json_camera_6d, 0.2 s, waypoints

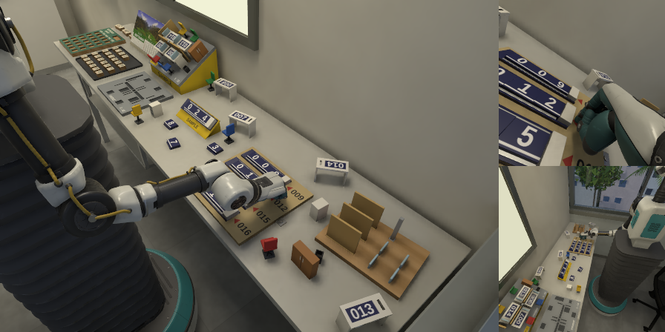R 67 88 976, 22 51 83, 75 -64 19, 0, tips 21 44 81, 17 47 124, 6 44 74, -10 40 66, -22 39 60. Base. Camera 754, -1 -74 -68
{"arm": {"position": [0.067, 0.088, 0.976], "rotation": [-0.628, -0.580, 0.518, 0.747, -0.637, 0.192], "gripper": 0.000, "thumb": [0.021, 0.044, 0.081], "index": [0.017, 0.047, 0.124], "middle": [0.006, 0.044, 0.074], "ring": [-0.010, 0.040, 0.066], "little": [-0.022, 0.039, 0.060]}, "base": [0.000, 0.000, 0.000]}

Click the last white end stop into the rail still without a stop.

{"arm": {"position": [0.063, 0.084, 0.980], "rotation": [-0.628, -0.580, 0.519, 0.747, -0.636, 0.192], "gripper": 0.000, "thumb": [0.021, 0.044, 0.081], "index": [0.017, 0.047, 0.125], "middle": [0.006, 0.043, 0.074], "ring": [-0.010, 0.040, 0.066], "little": [-0.022, 0.039, 0.060]}, "base": [0.000, 0.000, 0.000]}
